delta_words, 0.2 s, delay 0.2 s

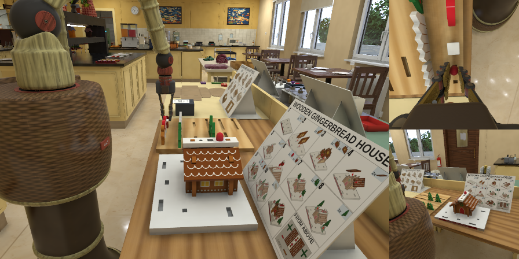R -137 385 1212, 1 100 1, -100 1 -3, 19. Base. Camera 445, 0 35 94, 100 -1 0

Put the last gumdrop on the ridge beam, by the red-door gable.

R right 14 up 76 near 49 tipaway 0 close 8 B500500500
